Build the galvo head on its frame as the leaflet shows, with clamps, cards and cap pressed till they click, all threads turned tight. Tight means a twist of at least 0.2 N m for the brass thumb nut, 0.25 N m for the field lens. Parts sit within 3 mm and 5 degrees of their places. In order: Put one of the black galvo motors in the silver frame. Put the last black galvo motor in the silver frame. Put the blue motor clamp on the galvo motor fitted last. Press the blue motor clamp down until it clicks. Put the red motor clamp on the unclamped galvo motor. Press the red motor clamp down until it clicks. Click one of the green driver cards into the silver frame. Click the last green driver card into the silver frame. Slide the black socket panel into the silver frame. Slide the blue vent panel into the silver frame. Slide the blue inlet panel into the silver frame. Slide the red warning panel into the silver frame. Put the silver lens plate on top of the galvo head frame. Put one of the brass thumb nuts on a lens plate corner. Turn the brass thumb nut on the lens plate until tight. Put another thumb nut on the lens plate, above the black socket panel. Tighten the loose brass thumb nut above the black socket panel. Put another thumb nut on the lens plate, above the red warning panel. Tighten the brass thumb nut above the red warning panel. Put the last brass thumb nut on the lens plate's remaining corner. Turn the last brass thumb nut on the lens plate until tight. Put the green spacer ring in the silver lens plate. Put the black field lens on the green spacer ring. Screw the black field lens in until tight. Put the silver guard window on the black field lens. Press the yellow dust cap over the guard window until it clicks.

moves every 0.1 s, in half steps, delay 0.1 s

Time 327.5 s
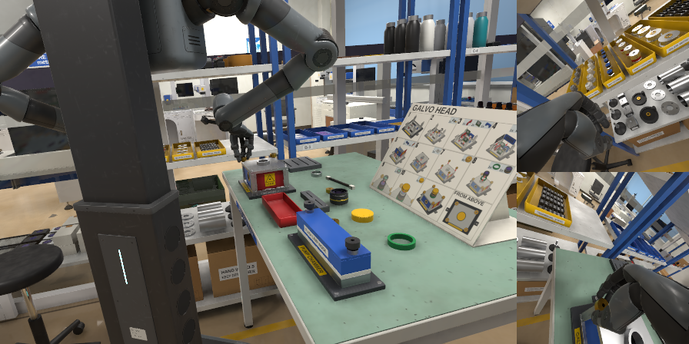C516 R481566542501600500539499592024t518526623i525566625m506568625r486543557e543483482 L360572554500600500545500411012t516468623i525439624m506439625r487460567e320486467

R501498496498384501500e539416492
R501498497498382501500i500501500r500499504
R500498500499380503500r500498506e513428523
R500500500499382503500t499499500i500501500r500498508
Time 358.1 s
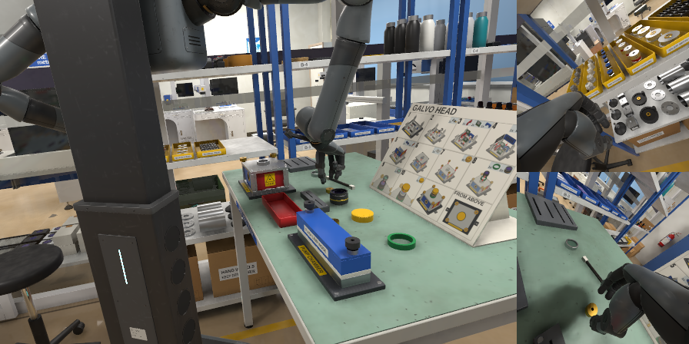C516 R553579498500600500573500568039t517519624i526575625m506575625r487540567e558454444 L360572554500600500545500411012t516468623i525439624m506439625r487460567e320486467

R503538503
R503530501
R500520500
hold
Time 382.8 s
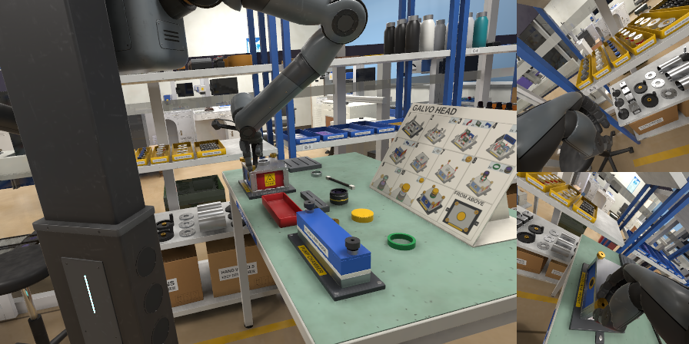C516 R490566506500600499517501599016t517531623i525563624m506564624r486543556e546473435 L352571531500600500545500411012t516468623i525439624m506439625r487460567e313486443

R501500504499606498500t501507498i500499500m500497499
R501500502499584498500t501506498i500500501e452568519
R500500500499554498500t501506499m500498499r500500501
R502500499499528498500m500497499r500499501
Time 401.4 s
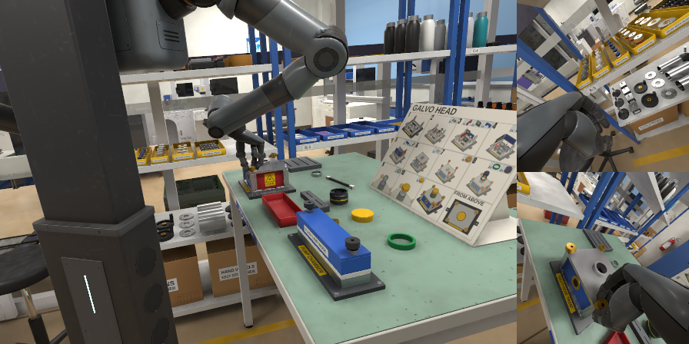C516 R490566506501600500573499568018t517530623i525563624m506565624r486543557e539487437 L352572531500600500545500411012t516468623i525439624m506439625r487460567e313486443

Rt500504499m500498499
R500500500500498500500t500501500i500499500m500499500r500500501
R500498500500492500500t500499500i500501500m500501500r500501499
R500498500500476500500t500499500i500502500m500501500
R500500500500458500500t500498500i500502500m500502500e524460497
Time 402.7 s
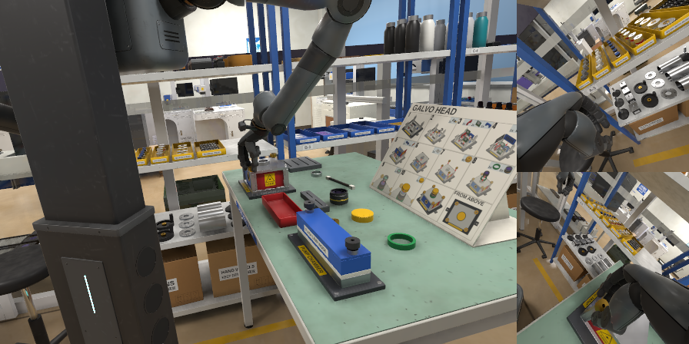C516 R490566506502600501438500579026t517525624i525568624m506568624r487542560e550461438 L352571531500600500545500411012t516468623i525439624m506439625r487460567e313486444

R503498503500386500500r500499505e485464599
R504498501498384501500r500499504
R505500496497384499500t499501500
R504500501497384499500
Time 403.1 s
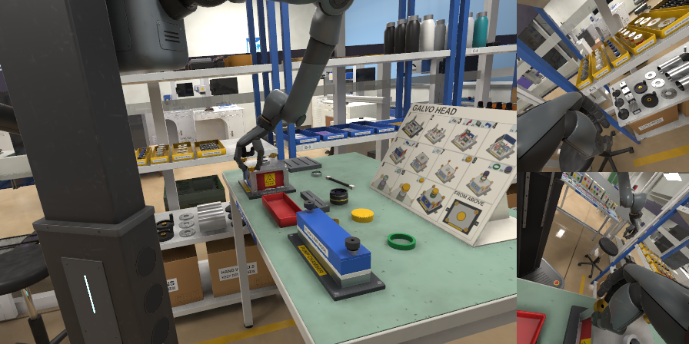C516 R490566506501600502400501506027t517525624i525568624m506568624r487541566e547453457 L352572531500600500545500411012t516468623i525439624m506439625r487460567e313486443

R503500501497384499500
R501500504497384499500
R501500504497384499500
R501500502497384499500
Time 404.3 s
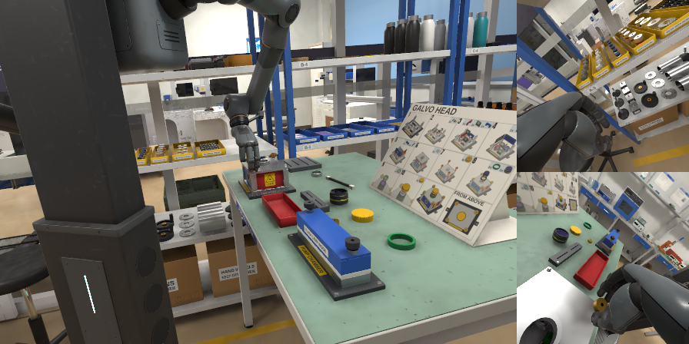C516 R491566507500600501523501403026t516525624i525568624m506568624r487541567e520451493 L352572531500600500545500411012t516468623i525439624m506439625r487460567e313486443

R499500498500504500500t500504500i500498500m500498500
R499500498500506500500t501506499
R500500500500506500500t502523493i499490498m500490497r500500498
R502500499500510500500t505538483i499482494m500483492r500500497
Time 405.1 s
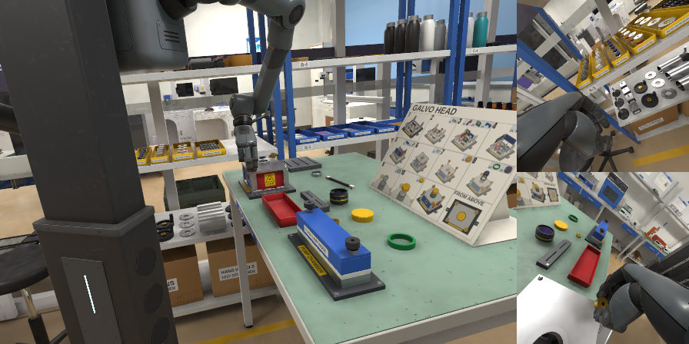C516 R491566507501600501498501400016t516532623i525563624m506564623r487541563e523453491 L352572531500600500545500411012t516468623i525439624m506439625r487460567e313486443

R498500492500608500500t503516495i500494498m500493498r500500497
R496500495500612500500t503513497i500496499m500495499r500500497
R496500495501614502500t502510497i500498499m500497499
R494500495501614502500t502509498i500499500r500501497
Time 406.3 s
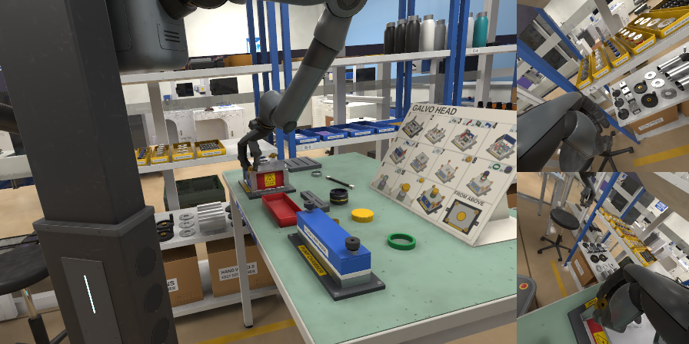C516 R490566506501600500438501578017t516529623i525563624m506564624r486543556e550457443 L352571531500600500545500411012t516468623i525439624m506439625r487460567e313486444

R497498503502614499500t502510498i500499500e490558468
R497498503502614499500
R499500504502612499500t502511498i500498500m500495499
R499500504499606498500e467582516
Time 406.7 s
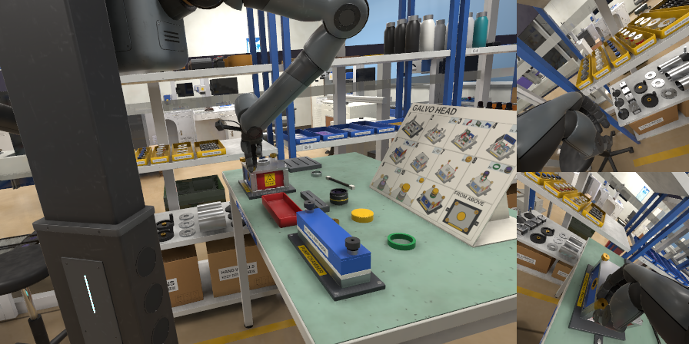C516 R490566506500600500516500599018t515530624i525563624m506565624r486543557e548468436 L352571531500600500545500411012t516468623i525439624m506439625r487460567e313486443

R501500502499582498500t504508498i500499500m500497499
R501500502501556497500t505507498i500499499m500498499
R499500503501530497500t505505499i500499500r500499501
R499498503499512498500t504505499m500499500r500499503
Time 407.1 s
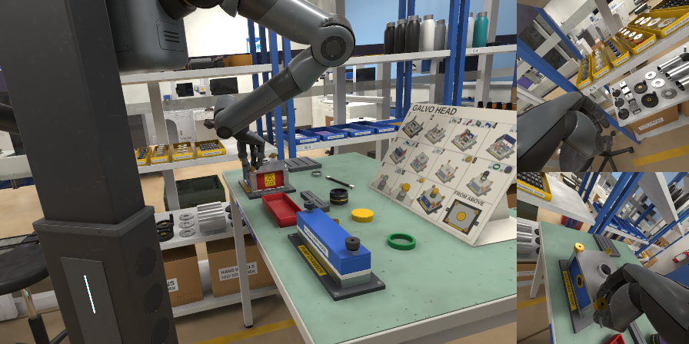C516 R490567506500600500563500577018t516529624i525564624m506565624r486543557e542482438 L352572531500600500545500411012t516468623i525439624m506439625r487460567e313486443

Rm500498499
Rr500499503
Rm500498499
Rt500504499
hold
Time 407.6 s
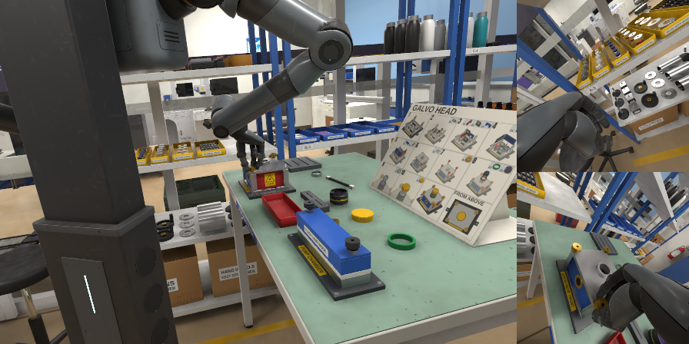C516 R490566506501600499565500576018t518529624i525564625m506565624r487541561e541484438 L352572531500600500545500411012t516468623i525439624m506439625r487460567e313486443

R501500502i500500499r500500501
hold
R501498502
Rt500507498i500499500m500497499
Rt500509498i500497500m500496499r500500498
R501500502500498500500t500504499i500499500m500498499r500500499
R501500502500496500500t500499500i500501500m500501500r500500501
R502498499502494499500i500502500r500500501
R502498499501492502500t500498500i500503500m500502500
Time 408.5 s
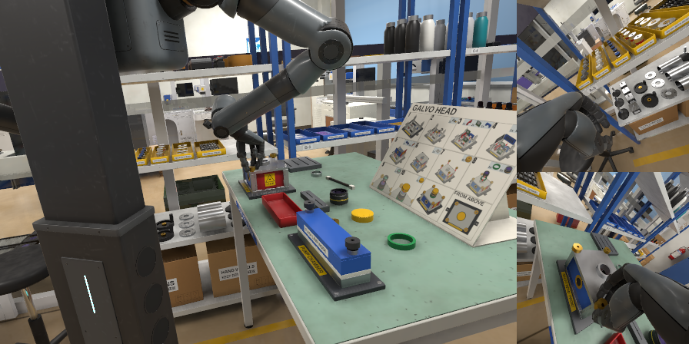C516 R490566506501600499565500576018t517529624i525564624m506565624r487541560e541483439 L352572531500600500545500411012t516468623i525439624m506439625r487460567e313486443

R500500500501486502500i500503500m500503500e507484502
R500500500500476500500t500499500i500501500
R499502498500454500500
R499502498500428500500i500499500
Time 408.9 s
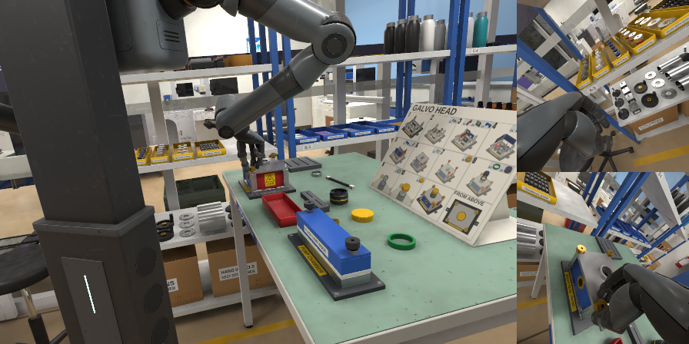C516 R490566507501600500555499583024t517526624i525567624m506568624r487541561e543480438 L352572531500600500545500411012t516468623i525439624m506439625r487460567e313486443

R501500497500410500500e528430489
R501500497500400500500
R501500497499400503500
R501500497499402503500t500499500r500500501
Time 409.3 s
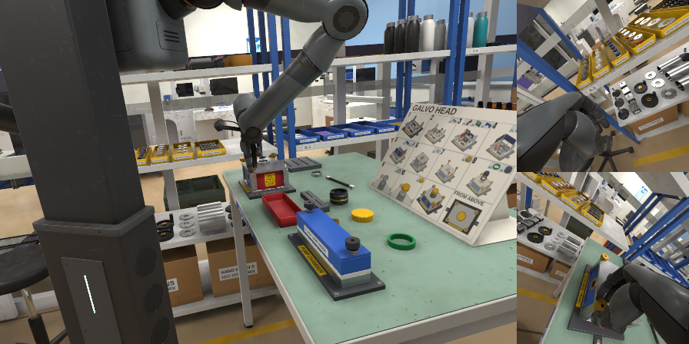C516 R490566506502600500497500600024t518526624i525566624m506568624r487541561e548467436 L352572531500600500545500411012t516468623i525439624m506439625r487460567e313486443

R501498497501418502500i500501500
R502498499500442500500
R500500500498466501500r500499502
R500500500i500501500r500499503
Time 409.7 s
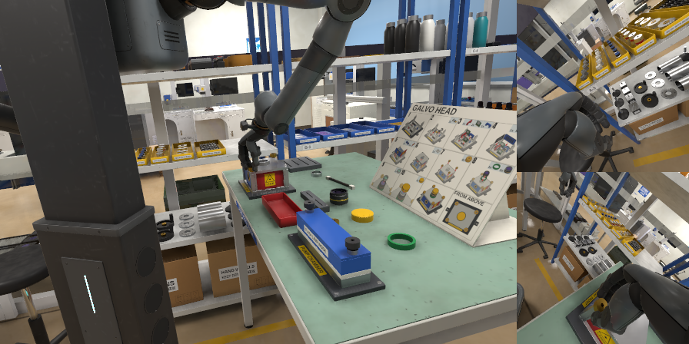C516 R490566506502600501442500581026t517525624i525567624m506568624r487541562e550459439 L352572531500600500545500411012t516468623i525439624m506439625r487460567e313486444

Rr500499503
Rt499500500i500501501r500500503
hold
Ri500501500
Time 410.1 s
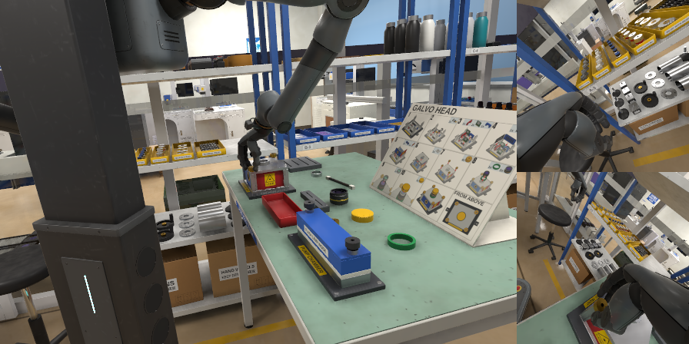C516 R490566506501600500437501578026t517525624i525568624m506568624r487540565e550458441 L352572531500600500545500411012t516468623i525439624m506439625r487460567e313486443

hold
R498502501
hold
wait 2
R500500500500502500500t500506499i500496500m500496500
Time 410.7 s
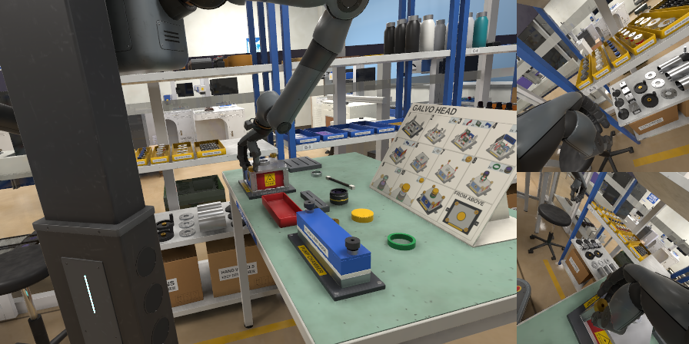C516 R490566506501600500437501578027t517525624i525569624m506568624r487541567e550458441 L352572531500600500545500411012t516468623i525439624m506439625r487460567e313486443

R500500500500504500500t500506499
R500498500500506500500t500505500m500496500
R498498501500510500500t500499500i500496500m500496500
R500500500500516500500t501509498i500497499m500496499
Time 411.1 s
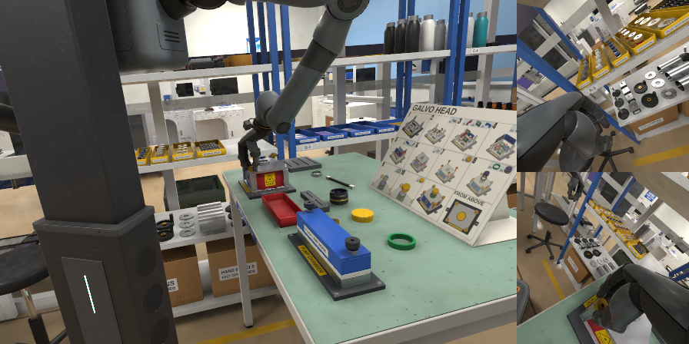C516 R490566506501600500440501580020t516528624i525565624m506565625r487541567e550459440 L352572531500600500545500411012t516468623i525439624m506439625r487460567e313486444

R500500500500528500500t504530488i499487495m500487494r500500498e500510485
R500500500502550499500t505538483i499484494m500484492r500500497
R501498502502570499500t505535484m500484492e494532481
R501498504500580500500t508538481i499483493m500482491r500500497
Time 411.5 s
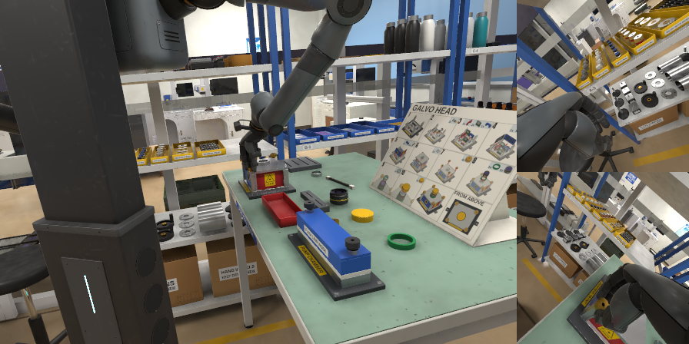C516 R490567505501600500465500594015t514531623i525562623m506563624r487541564e550462437 L352572531500600500545500411012t516468623i525439624m506439625r487460567e313486444

R504498505500578500500t510540479i498481492m500480490r500500497
R505498503499562498500
R507498502501540497500t512537482i499484494m500481491r500500497
R507498502501520497500t512532485i499487495m500483492
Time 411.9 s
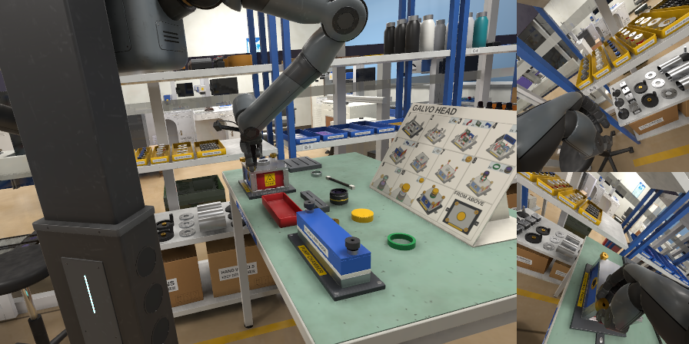C516 R490567506500600500513500599014t510531622i525561623m506564624r487541561e547470435 L352572531500600500545500411012t516468623i525439624m506439625r487460567e313486443

Rt513529488i499489496m500485493r500501497
Rt513526489i499490496m500487494
Rt513525491i499491497m500488495r500501498
R507498502500502500500t512523492i499491497m500489495r500501498
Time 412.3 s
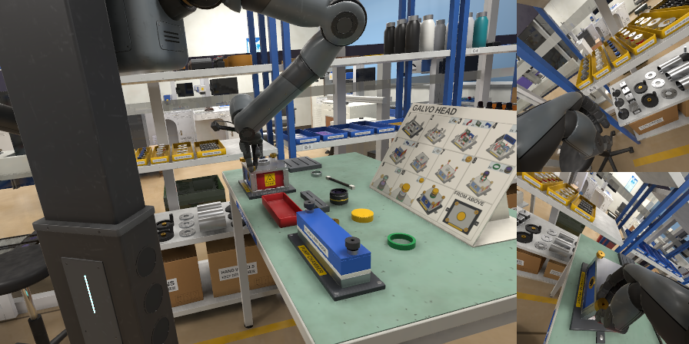C516 R490567506501600500518500598015t512531623i525562624m506564624r487541558e547472435 L352572531500600500545500411012t516468623i525439624m506439625r487460567e313486443

R501498502500514500500t510525491i499489496e498504507
R501498502500528500500t509526490i499487496r500501499
R498500501500550500500t508528488i499486495m500491496
R496498501500566500500t508531486i499484494m500491496
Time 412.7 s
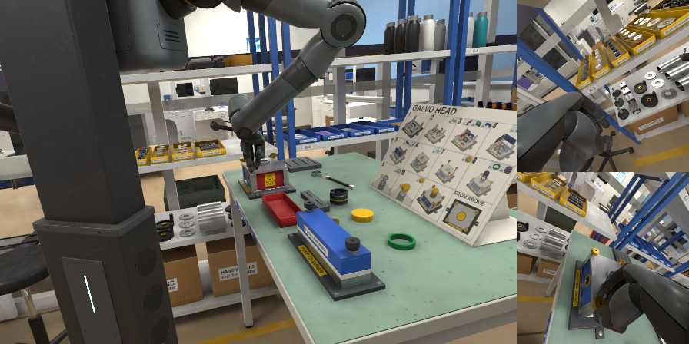C516 R491567506501600500533500595014t516530623i525564624m506559622r486543556e546473435 L353571531500600500545500411012t516468623i525439624m506439625r487460567e313486444

R496498501500558500500t510532486i499483494m500493497e476548516
R496498501500540500500
R497498503500522500500i498482493
Rt512529488m500497499
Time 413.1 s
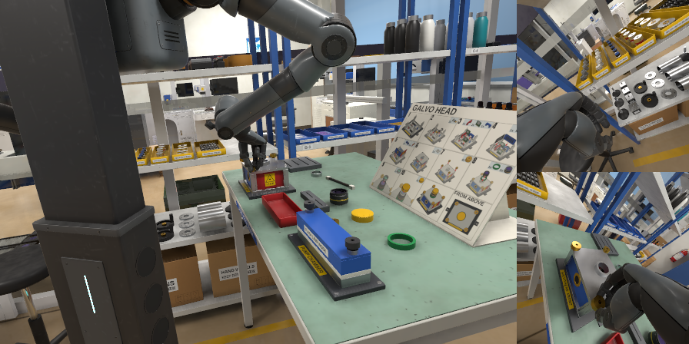C516 R492567505501600500564499577011t514533622i525565624m506556621r486543556e542482437 L353571531500600500545500411012t516468623i525439624m506439625r487460567e313486444

Rt511526489m500499500
Rt511524490i498482494m500502501
Rt508518494i499487496
R492498509500496500500t503506498i500496499m500501500
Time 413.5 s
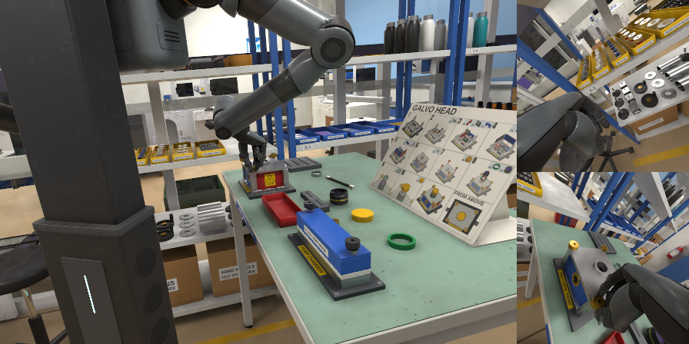C516 R492567505501600500566499575011t514533622i525565624m506555621r486543556e542483437 L353571531500600500545500411012t516468623i525439624m506439625r487460567e313486444

R492498509500494500500t500499500i500501500m500500499
R492498507501492502500i500501500m500501500
R494498506501488502500t501499500i500502500m500502500
R493498504501478502500t501499500i500502500m500503501
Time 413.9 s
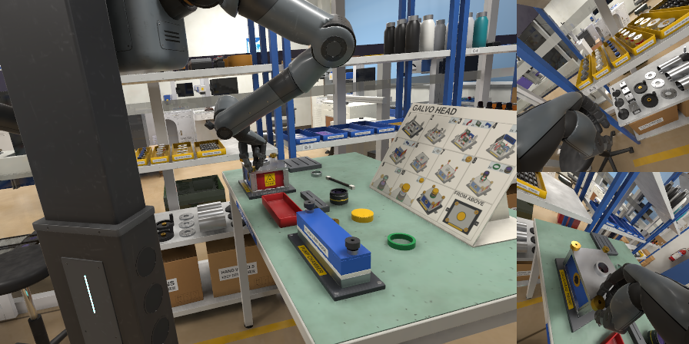C516 R492567505501600500563499578015t513530623i525567625m506556621r486543556e542482437 L353571531500600500545500411012t516468623i525439624m506439625r487460567e313486444

R491498505500466500500t501498500i500504500m500504500
R493498504500440500500t501498500i500502500m500503500
R494500502499416503500t501499499i500499500e529432493
R496500501499404503500t501500499i500497500
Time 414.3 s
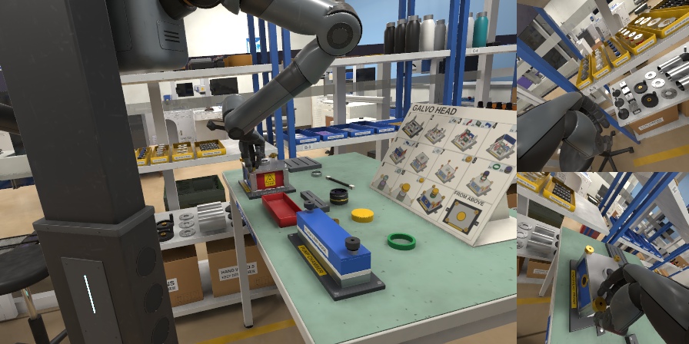C516 R491566506502600500541499591022t514527623i526570625m506561621r486543556e545477436 L352572531500600500545500411012t516468623i525439624m506439625r487460567e313486443

R498500501500400500500m500499499
R497500499500402500500m500498499
R499500498498408501500t500501500e510452524
R499500498499430503500t500502500
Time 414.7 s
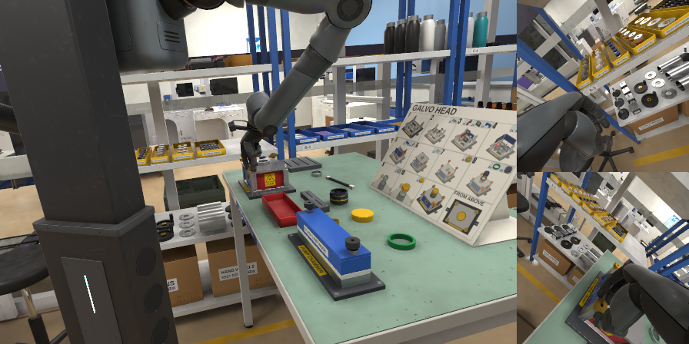C516 R490566506502600501471500596022t515526622i525567625m506562621r486543556e549463436 L352572531500600500545500411012t516468623i525439624m506439625r487460567e313486443

R500500500499454503500m500497499
R499500498501476502500m500497499
Rt500502500
hold
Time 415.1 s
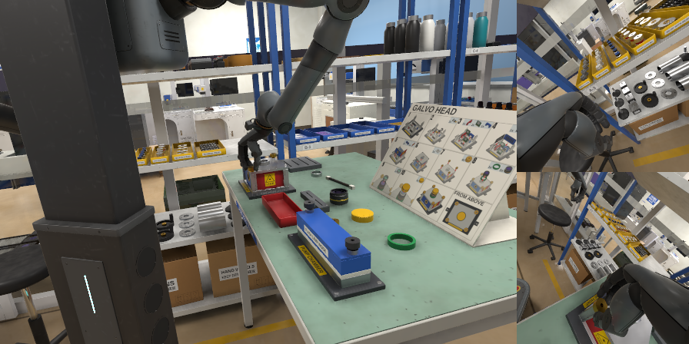C516 R490566506501600501437500577021t515526622i525567625m506561621r486543556e550458440 L352572531500600500545500411012t516468623i525439624m506439625r487460567e313486443

Rm500497499
Rt502498501i500498500m500505503r500497511
R497500499498504501500i500496500m500506503
R497500499498506501500i500495500
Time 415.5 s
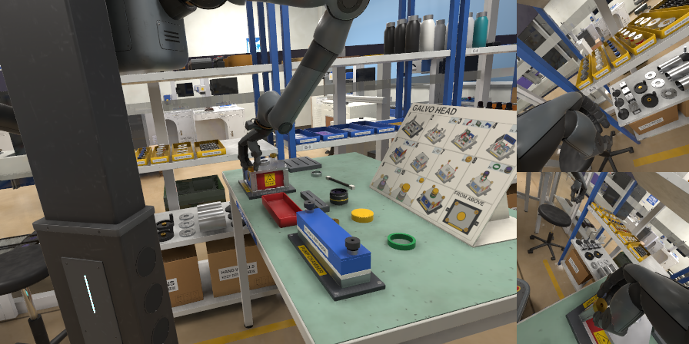C516 R490566506501600501437500578022t515526623i525566625m506563623r487540561e550459440 L352572531500600500545500411012t516468623i525439624m506439625r487460567e313486443

R500500500500508500500t501501500i500501500m500502501
R500500500502508499500t502522494i499492497m500490497r500501499
R503500501499516498500t505540484i499482493m500481492r500500497
R501498502500528500500t506544478i498478491m500479490
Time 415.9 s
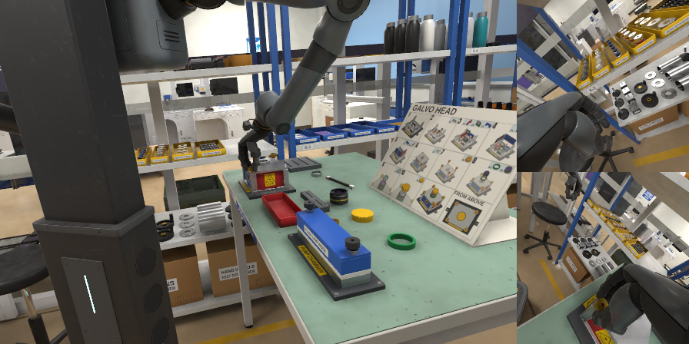C516 R490567506501600501441500581020t517528623i525564624m506565624r487540567e550459439 L352572531500600500545500411012t516468623i525439624m506439625r487460567e313486444

R501498504500550500500t507545474i498476489m500479489r500500497e497518484
R503498503502570499500t508547472i498476489m500477488r500500497
R506498505501580497500t508544474i498478490m500477488r500500497
R508498506501580497500t509541477i498481492m500478489r500500497e488542495
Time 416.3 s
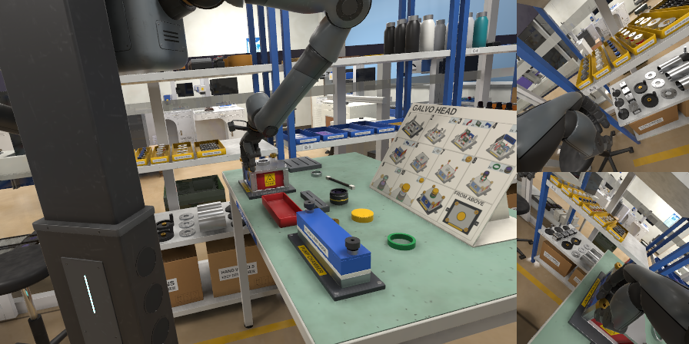C516 R489567505500600500479500598014t513532622i525560623m506565624r487540562e549463436 L352572531500600500545500411012t516468623i525439624m506439625r487460567e313486443

R512498505499562498500t511537481i499486494m500480491r500500497e490532503
R514498504499542498500t512532486i499491496m500482492e494520502
R513498502501522497500t513526489i500494497m500485493r500501497
Rt514523492i500495498m500487495
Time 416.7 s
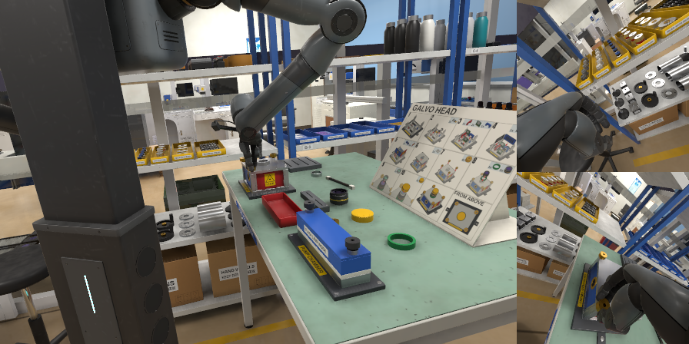C516 R489567506500600499515501599013t510532622i525558623m506565624r487540559e547471435 L352572531500600500545500411012t516468623i525439624m506439625r487460567e313486443

R513498502499504498500t513520493i500495498m500486494
Rt512522492i499493498r500501499
Rt511524491i499491497m500486494r500502499
Rt511529488i499488496m500484493
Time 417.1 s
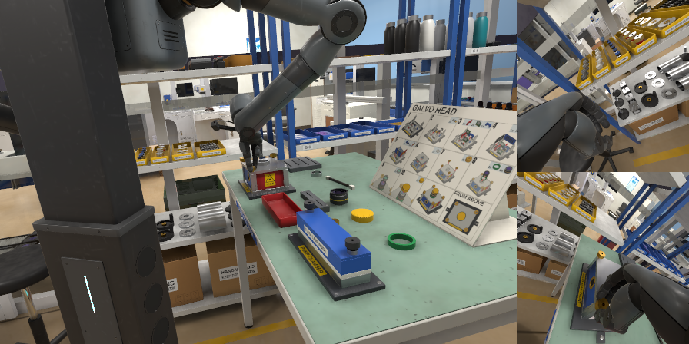C516 R490566506500600500518500598016t514531622i525561623m506565624r487542557e547471435 L352572531500600500545500411012t516468623i525439624m506439625r487460567e313486443

R509500501501512497500t511531486i499487495m500483492
R511500501501526497500t511532486i499486495
R511500501500544500500
R510500499499556498500t512532486e484538509
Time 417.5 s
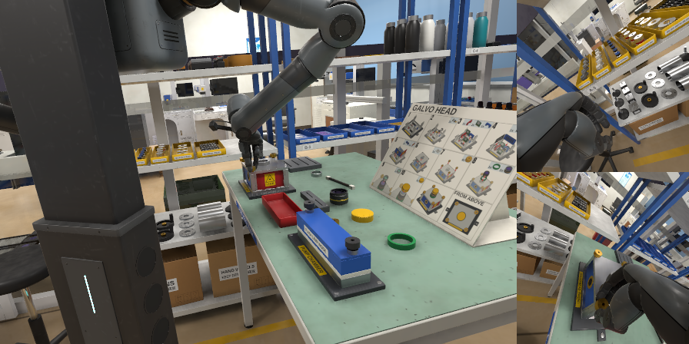C516 R490566506500600500525500597015t514531622i525561623m506564624r486543556e546473435 L352572531500600500545500411012t516468623i525439624m506439625r487460567e313486444

R510500499499550498500i499487495e485534511
R511500496499536498500t511533485i499486495m500480491
R515500493499520498500t502528488m500479491
Rt495519491i499489496m500483493
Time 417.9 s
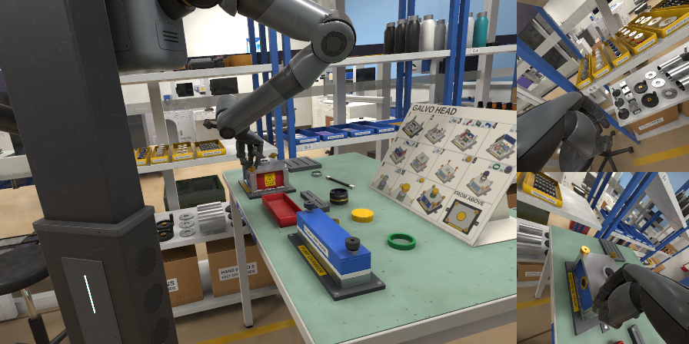C516 R489566507500600500555500583000t527545618i524556622m506564624r486543556e543480437 L352572531500600500545500411012t516468623i525439624m506439625r487460567e313486443

Rt493511495i499490497m500486494
Rt492507498i499492498m500488496
Rt494504499i499493498m500490496
R512502484t493498501i500498499m500495497r500499502
R512500484t492485504i501508501m500504499r500497506
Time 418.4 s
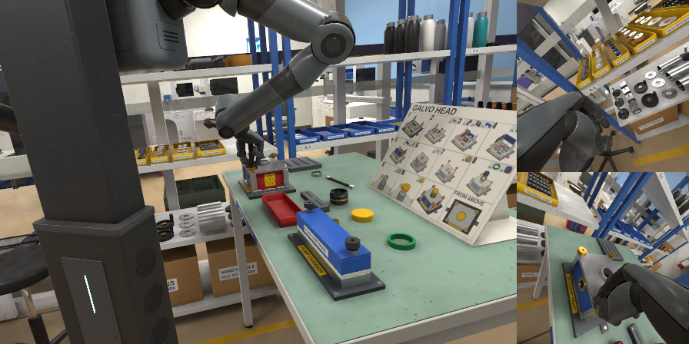C516 R489566508500600501557499582000t528547618i524557623m506561625r486543556e543481437 L352572531500600500545500411012t516468623i525439624m506439625r487460567e313486443

Rt492476505i501514501m500510500r500499506
R510498484t490473505i501513501m500511500r500498507
R508494485t488470505r500500506
R507486489t487476502m500503500
